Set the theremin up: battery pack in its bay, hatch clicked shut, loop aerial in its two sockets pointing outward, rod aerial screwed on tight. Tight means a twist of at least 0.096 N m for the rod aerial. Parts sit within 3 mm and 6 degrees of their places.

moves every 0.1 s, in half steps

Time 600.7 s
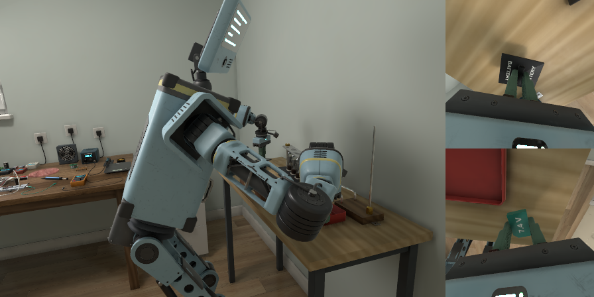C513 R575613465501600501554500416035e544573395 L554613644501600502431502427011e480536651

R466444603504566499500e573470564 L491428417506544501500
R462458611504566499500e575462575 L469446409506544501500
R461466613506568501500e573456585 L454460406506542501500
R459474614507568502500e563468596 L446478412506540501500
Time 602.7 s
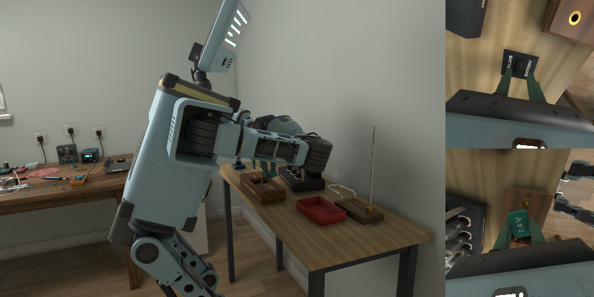C513 R547603542506599509416510446035e568561466 L543620615500600500405500469032e481537651

R469534588507552502500
R477536566506536501500
R484532544504520502500
R494518521503508500500
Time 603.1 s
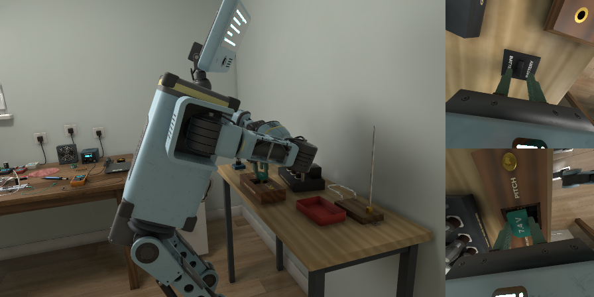C513 R541610557508599510405510472035e562567479 L543621615500600500405500469032e481538651

hold
R500500500500500500500
hold
hold
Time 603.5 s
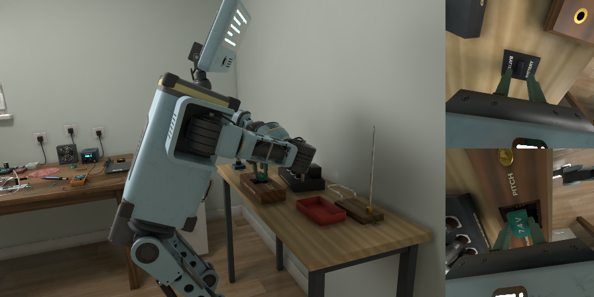C513 R541611558508599511404511473035e561567480 L543621615500600500405500469032e481538651

R498504501
R497510500
R499512498
R500512500
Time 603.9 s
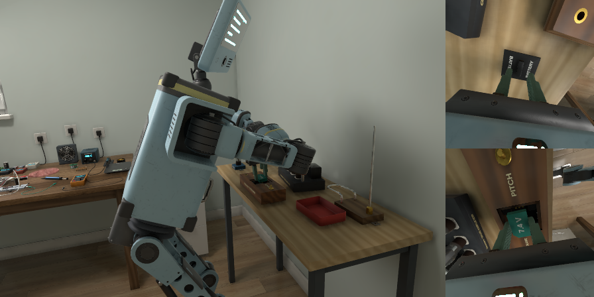C513 R541613558508599511404511473035e561568480 L543621615500600500405500469032e481538651

R500510500501502502500
R499510498
R500508497500500500500
R502506496
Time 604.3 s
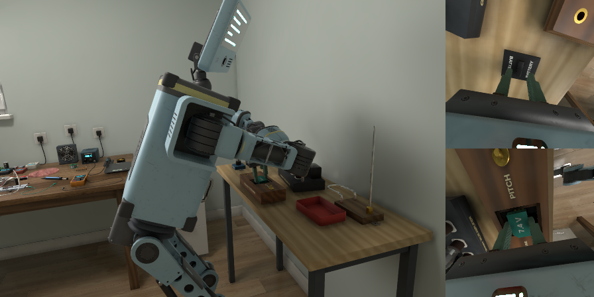C513 R541615558508599511404510473035e561569479 L543621615500600500405500469032e481538651

R502504496496500498500
R499506498487500497500
R498506501485500497500
R496504501
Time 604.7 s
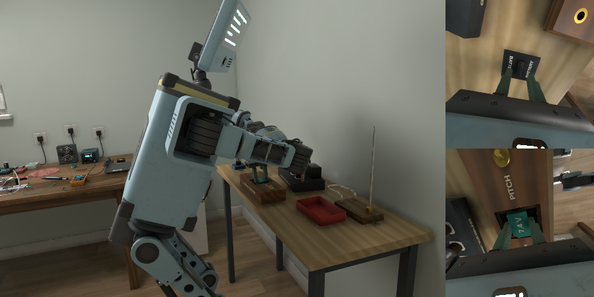C513 R541616558509600503404510473035e560569483 L543621615500600500405500469032e481538651

R494502499497500503500
R497506500496500511500
R500510500496500517500
R500510500497500513500
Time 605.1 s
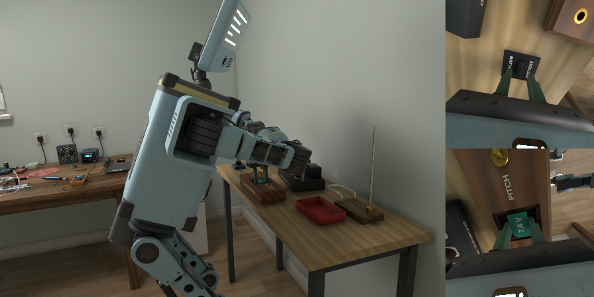C513 R540618557501600500404501473035e559570483 L543621615500600500405500469032e481538651

R500510500499500506500
R500510500
R502508499
R500504500
hold
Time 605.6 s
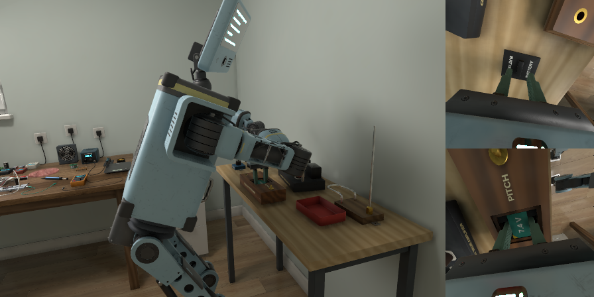C513 R540619557500600500404500473035e558571483 L543620615500600500405500469032e481538651

hold
R500500500
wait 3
R500500500500500500510
R500500500500500500509
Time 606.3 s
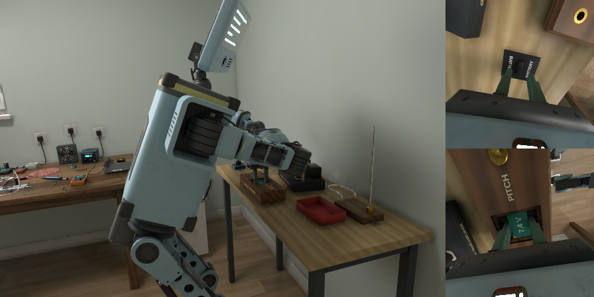C513 R540619557500600500404500473044e558571483 L543621615500600500405500469032e481538651

hold
hold
R500496500 L500502500
R500476500 L502514499
R505452496 L503528497498498501500
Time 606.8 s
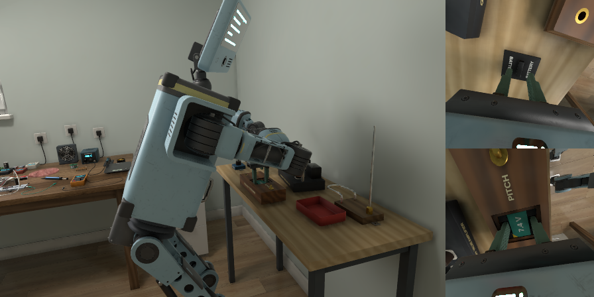C513 R540617557500600500404500473044e559570483 L543622615500600500405500469032e481538651

R520436483498490501500 L503526497
R536430465498476501508e530450470 L502518499
R550424451500468500500e542430450 L500514500
R561420439500464500500e542418437 L500514500500500500468
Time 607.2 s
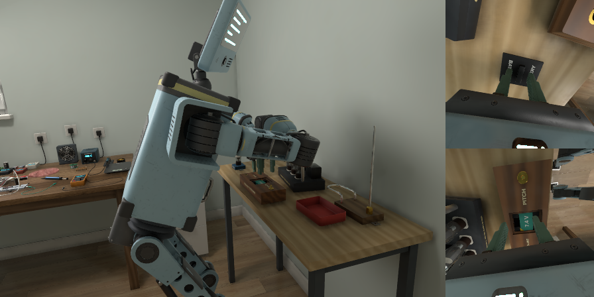C513 R548602551500600500409500459052e565559477 L543626615500600500405499468032e483540650

R566420435498462501500e533428434
R567420437500462500500e527422429
R566424435500462500500e520430429
R567420434500462500500e512438433
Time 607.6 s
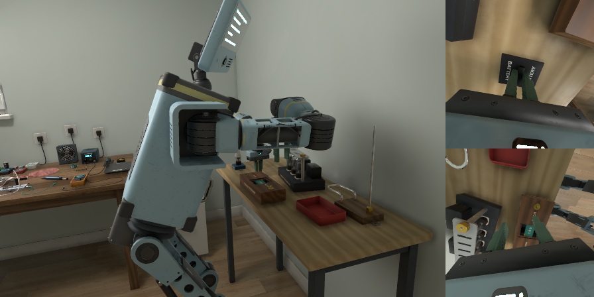C513 R562584537500600500425500434052e572543462 L543627615499600500405499468011e483540650

R569424433498462501500e505434434
R570424431498462501500e499434436
R570424431500462500500e493432435
R570426431500462500500e491442445 L500502500
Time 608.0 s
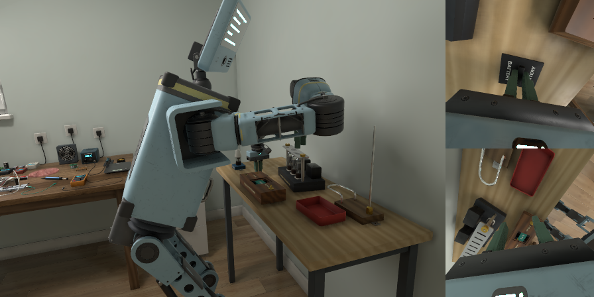C513 R577568522499600500446500416052e572529447 L543627615499600500405499468011e483540650

R570426431500462500500e487444453
R570428431500460500500e483438454
R574430429499460498500e480444460
R572432427499462498500e480450470
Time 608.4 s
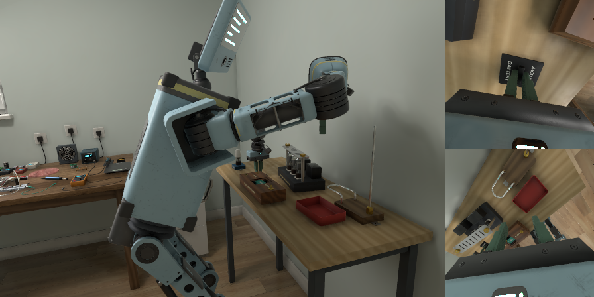C513 R593552507500600500473500404052e569516437 L543627615499600500405499468011e483540650

R575432428500462500500e482458478
R574442429500462500500e483458488
R567454434500466500500e488470495
R557468443499472498500e494486499
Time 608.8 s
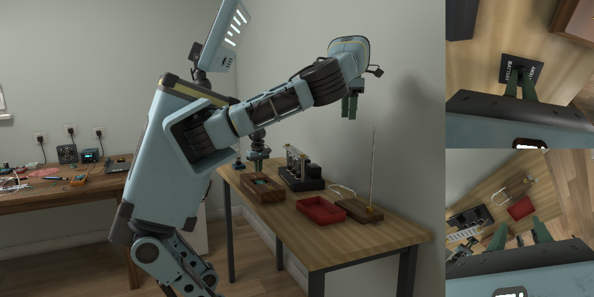C513 R609539492499600500500500400052e565508434 L543627615499600500405499468011e483540650

R544496459499480498500
R531514469499488498500
R517514483
hold
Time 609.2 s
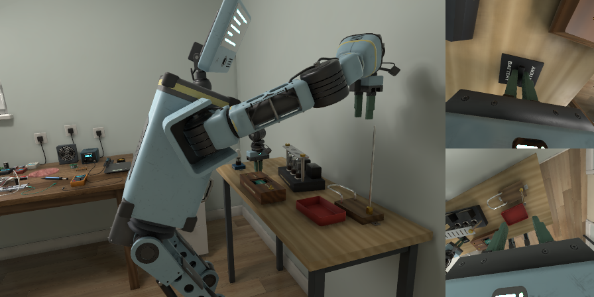C513 R616539485500600500510500401052e566509433 L543627615499600500405499468011e483540650

hold
hold
hold
hold
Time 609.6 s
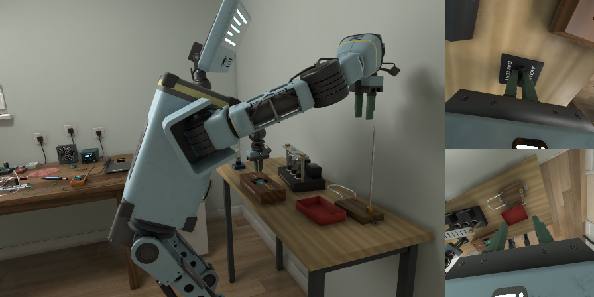C513 R616539485500600500510500401052e566509433 L543627615499600500405499468011e483540650

L499476498502500499500
L499448493
L499426477502502499500
L497418456503502497500
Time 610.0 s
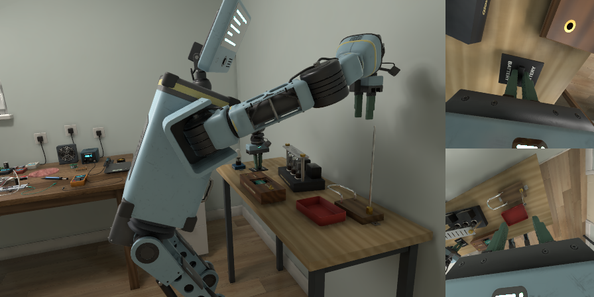C513 R616539485500600500510500401052e566509433 L543616611501600501405501469011e482537651

L495424429503502497500e525466490
L493442410504504499500e549466481
L493460397504504499500e565474472
L493474391504502499500e578480462
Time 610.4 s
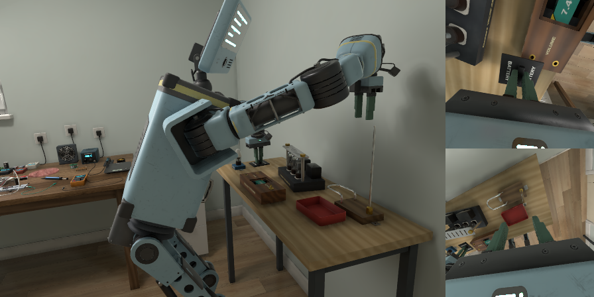C513 R616539485500600500510500401052e566510433 L542604592502600504404504471011e491531647

L492488387502502499500e587484449
L492500387502502499500e589486442
L491512391503502500500
L494514401503502497500
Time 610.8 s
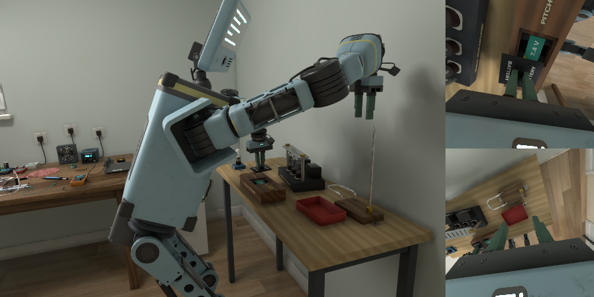C513 R616539485500600500510500401052e565509433 L541604568503600507404505472011e511528635

L495518421502502499500
R500500500 L495516444
L498510473
L499504493
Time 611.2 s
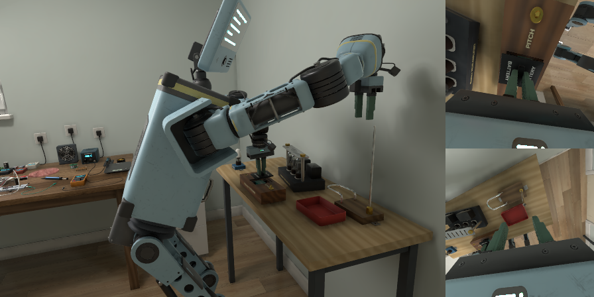C513 R616539485500600500510500401052e566509433 L541607558504600508404506473011e521531625

hold
hold
L497512503
L495524507
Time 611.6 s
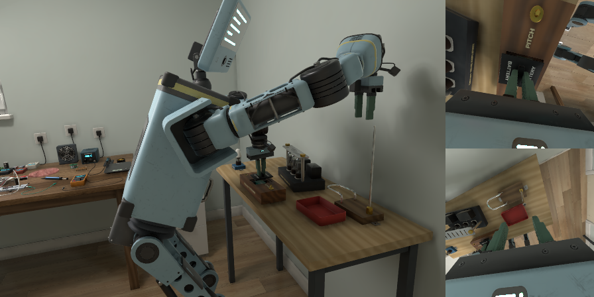C513 R616539485500600500510500401052e565509433 L540609558503600508404505473011e521531625

L495528507
L498522501
L498514494
L496506493e506498492
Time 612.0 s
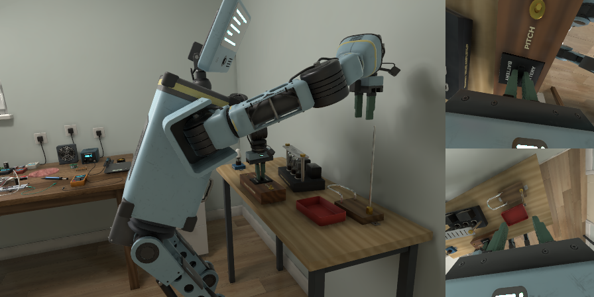C513 R616539485500600500510500401052e566509433 L540613558504600508404506473011e521534625

L496504495496500501500
L499504498491500505500
L500504500489500506500
L500506500490500503500
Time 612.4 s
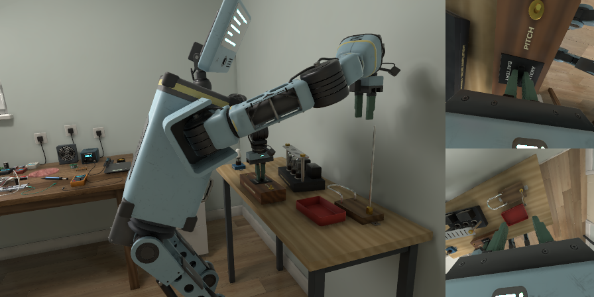C513 R616539485500600500510500401052e566509433 L540614558501600502404502473011e520535627

L500510500494500502500
L500514500
L500522500
L501528502
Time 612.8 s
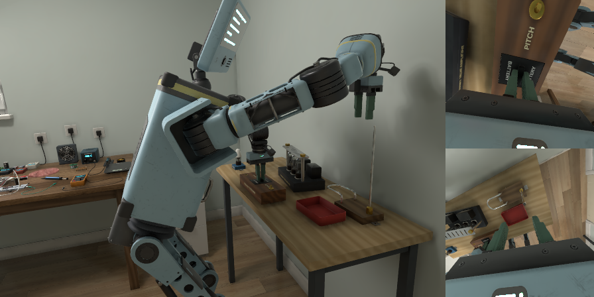C513 R616539485500600500510500401052e566509433 L540615558501600501404501472011e519536628

L500528500
hold
hold
hold
L500518500
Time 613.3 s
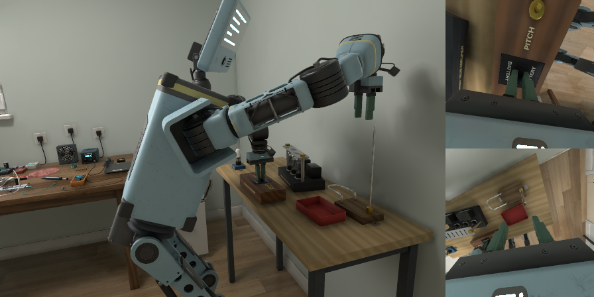C513 R616539485500600500510500401052e566509433 L540615558501600501404501472011e519536628

L500512500
L500504500
L500498500
hold
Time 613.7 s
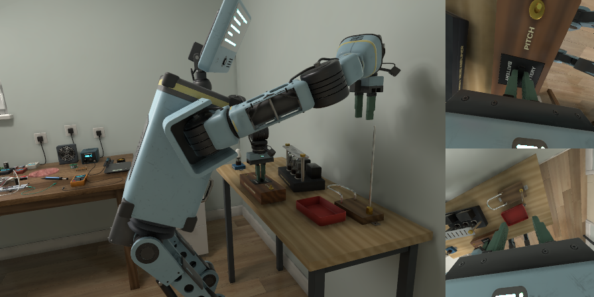C513 R616539485500600500510500401052e566509433 L540615558500600500404501472011e519536628

hold
hold
hold
L500498500500500500515
hold
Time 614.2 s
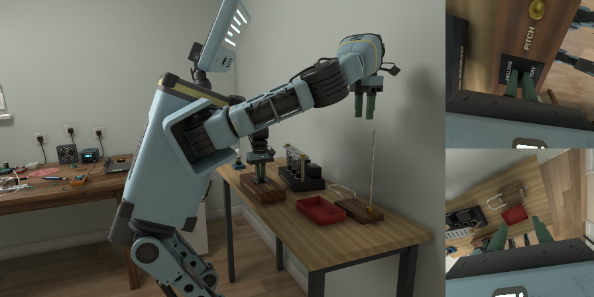C513 R616539485500600500510500401052e566509433 L540615558501600500404501472013e519536628

hold
hold
R504502499 L500496500
R522502492 L502476493498500501500
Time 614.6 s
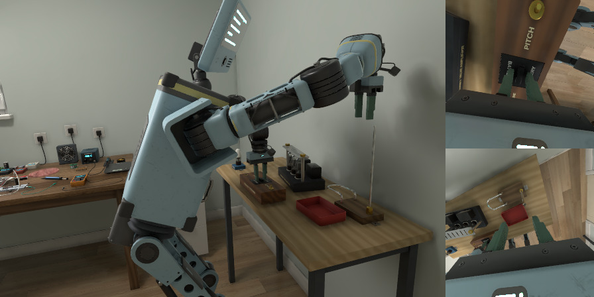C513 R616539485500600500510500401052e566509433 L540614558501600500404501472026e519536628

R537504485500498500500 L505454481496500501500
R538514484 L516444450490500498500e516468479
R533520486 L533442424486500496540
R519514492 L554448411485500497540
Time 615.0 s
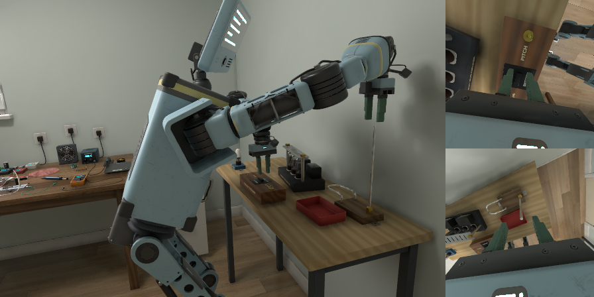C513 R624542482500600500511500401052e567511437 L544603548502600494404500472034e522530624

R507504496 L570458411483500496540
L582474417483500496540
L593486424482500497529e534510444
L603496430481500495500e533522442
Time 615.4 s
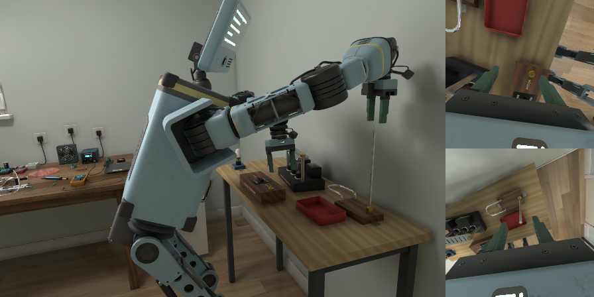C513 R625542482500600500511500401052e567511437 L562596530505598481404499472091e531531611

L607504438482500494500e528530446
L608516445482500494500
L611520452482498494500
L612528457482498494500
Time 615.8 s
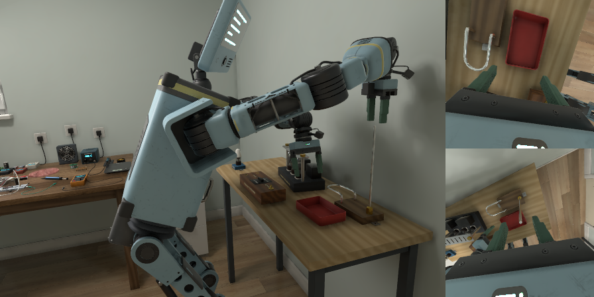C513 R625542482500600500511500401052e567511437 L585598518508595469404499472092e537539598

L612532462484500493500
L599536470485500494500
L587536477488500495500
L577532483491500495500
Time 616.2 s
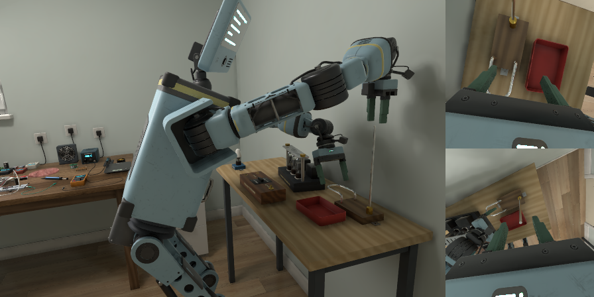C513 R625542482500600500511500401052e567511437 L607605511511590458404499473092e540549581

L564530489492498496500
L545524491
L522512498
L506504501
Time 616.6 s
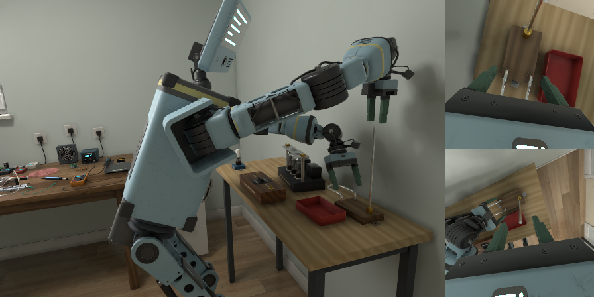C513 R625542482500600500511500401052e567511437 L617609509512588454404499472092e541552567

hold
hold
hold
R496522498500500500474
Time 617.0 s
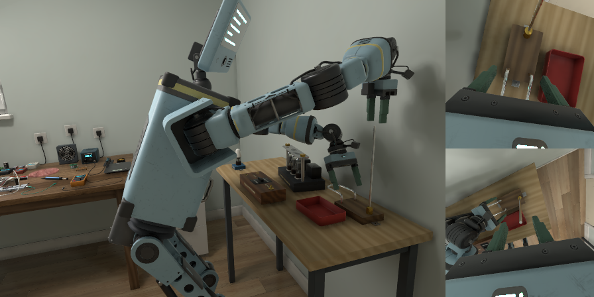C513 R625542482500600500511500401052e567511437 L617609510513588455404500472092e541552567

R493544498 L501504502
R495558497 L497518503500502500500
R499558498503502500500e502520477 L495530504
R498546501e504516486 L497528503
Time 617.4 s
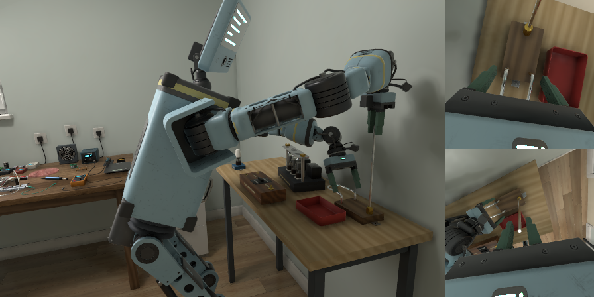C513 R624553482500600500510500401026e568516432 L616613510512588455404500473092e540554567

R498528501500500500500 L498520501
R498518501 L499516498
R500518500500500500474 L500516500500500500460
R502510499 L500508500500500500460
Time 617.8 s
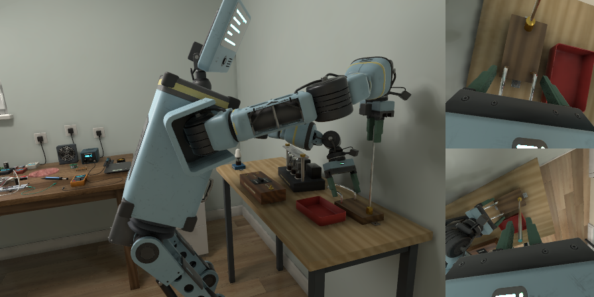C513 R624558482500600500510500401024e568519431 L616617510513588455404500473090e540556566

L500502500500500500460
L500500500502500499460
L500500500502500499490
L501500502500500500490
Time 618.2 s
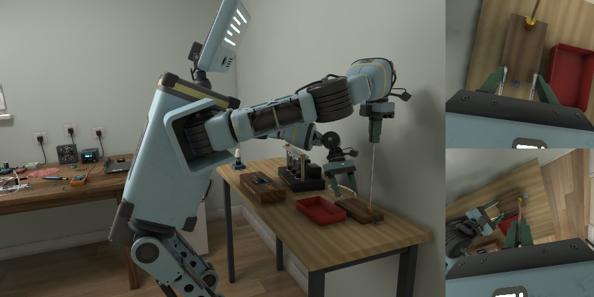C513 R624559482500600500510500401007e568519431 L616617510513588455404500473067e540556566

L501500502500500500490
hold
hold
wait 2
L501482502
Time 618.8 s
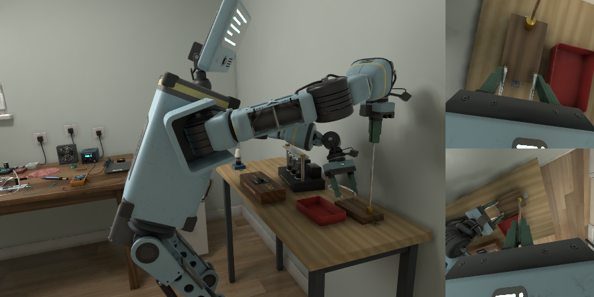C513 R624559481500600501510501401007e568519431 L616617510513588455404500473067e540556566

L500462503
L498454504
L493452504
L478438502
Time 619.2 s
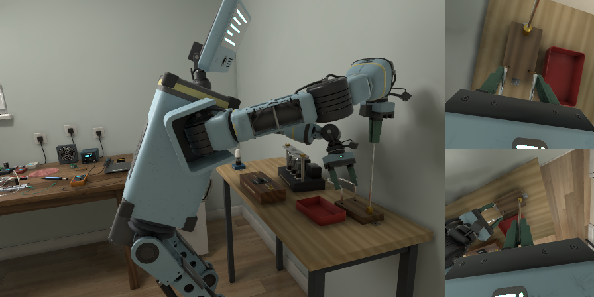C513 R624559482500600501510501401007e568519431 L616608511513588455404500473067e541552571

L460424505
L443416513
L431414520
L420420532501500502500
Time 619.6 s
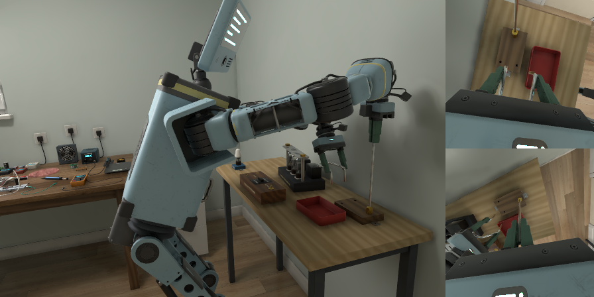C513 R624559482500600501510501401007e568519431 L604591513514588455404501472067e540542589

L412432544e474450594
L407446554e465458596
L402460563e457470595
L402474570503502503500
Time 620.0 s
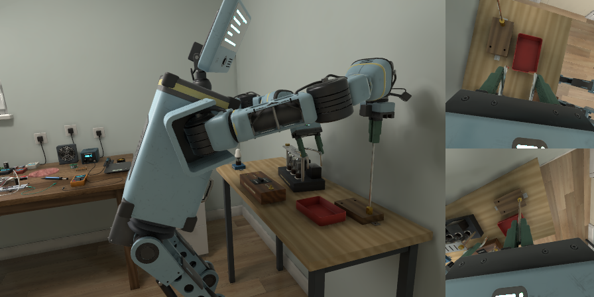C513 R624559482500600501510501401007e568519430 L584579524514589456404501472067e531533610

L403486577
L406502580
L407510582501500502500
L413518583
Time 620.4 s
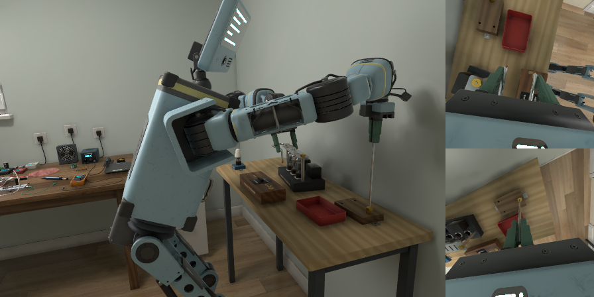C513 R624559482500600501510501401007e568519431 L563578540513589457404501472067e517532630

L416526587503500503500e410510579
L422534591e402514573
L426538590e394522567
L431546593504500502500e389524558
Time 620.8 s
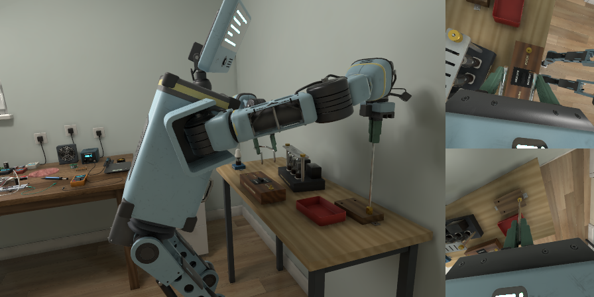C513 R624559482500600501510501401007e568519431 L545585559513590458404500472067e495536646

L438552595e386522545
L450558593e389520535
L460560590
L476550574
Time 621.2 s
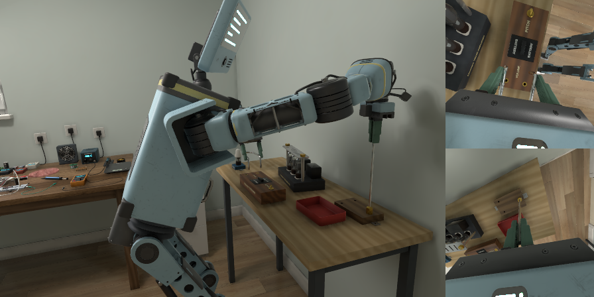C513 R624559482500600501510501401007e568519431 L533597579512590459404500472067e470541653

L489538556503500500500
L496524529
hold
L501500502
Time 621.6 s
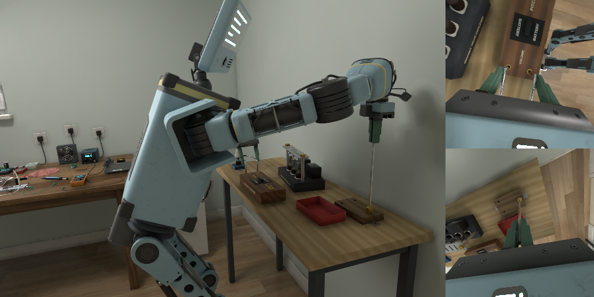C513 R624559482500600501510501401007e568519430 L531602586512591460404500472067e464542654

hold
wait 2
L500500497
L499504496
L498506494
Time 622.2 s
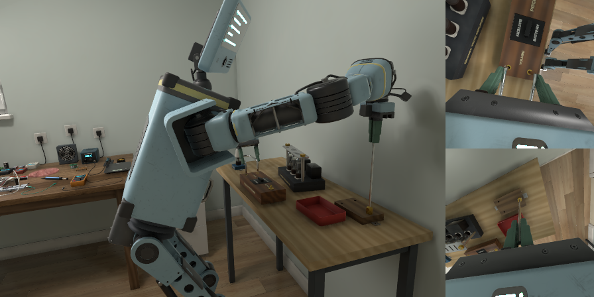C513 R624559482500600501510501401007e568519431 L532602586512591460404501472067e464542654

L499508496
L499510498
L500512500
L500512500
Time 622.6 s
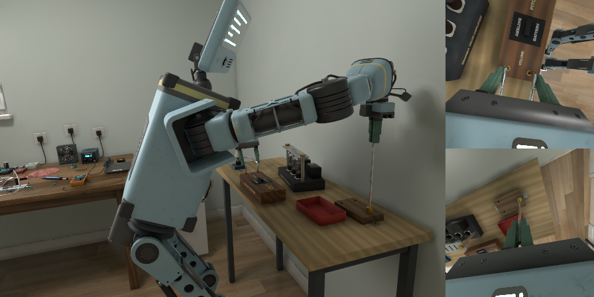C513 R624559482500600501510501401007e568519431 L531604585512591460404500472067e465543654

L500510500
L500512500
L500510500
L499510498
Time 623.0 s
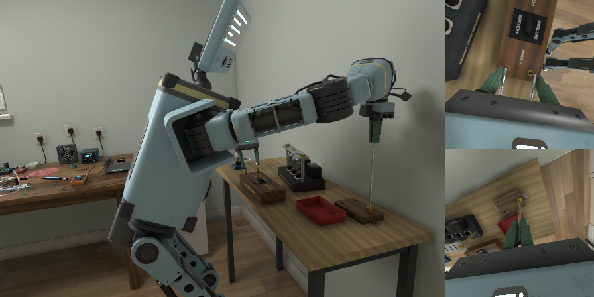C513 R624559482500600501510501401007e568519431 L531607586512591460404500472067e465543654

L500510497
L502510499
L502512499
L502512499
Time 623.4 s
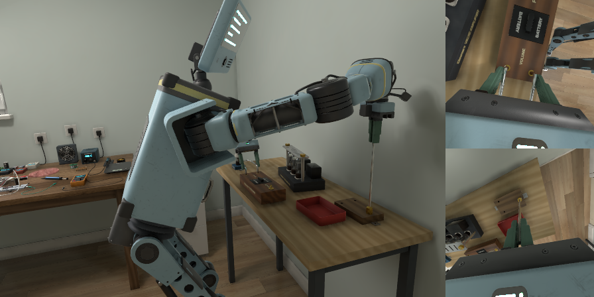C513 R624559482500600501510501401007e568519431 L531609586512591460404500472067e465544654

L500510497
L500510497
L500510497
L500508497
